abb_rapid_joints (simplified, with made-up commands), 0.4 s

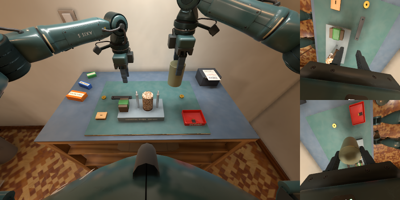R joints 101 27 -83 83 98 -103 -32, 503 -116 262, 0 0 -100, -100 1 0, 59. L joints 98 20 -94 71 -82 92 140, 550 99 187, -1 -1 -100, 100 -1 -1, 38. Torso joints 415. Base. Head -1 46. Camera 110 -2 494, 69 -2 -72, -2 -100 0
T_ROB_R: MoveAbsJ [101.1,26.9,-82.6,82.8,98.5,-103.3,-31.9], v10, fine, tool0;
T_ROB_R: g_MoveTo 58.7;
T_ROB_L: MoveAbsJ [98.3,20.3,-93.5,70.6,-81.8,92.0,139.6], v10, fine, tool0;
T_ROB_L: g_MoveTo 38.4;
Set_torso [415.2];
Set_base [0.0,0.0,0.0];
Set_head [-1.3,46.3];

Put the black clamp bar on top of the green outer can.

T_ROB_R: MoveAbsJ [101.2,14.6,-82.9,78.6,98.9,-101.4,-23.9], v300, fine, tool0;
T_ROB_R: g_MoveTo 52.7;
T_ROB_L: MoveAbsJ [92.5,22.6,-95.9,62.6,-85.4,86.8,129.1], v300, fine, tool0;
Set_torso [417.1];
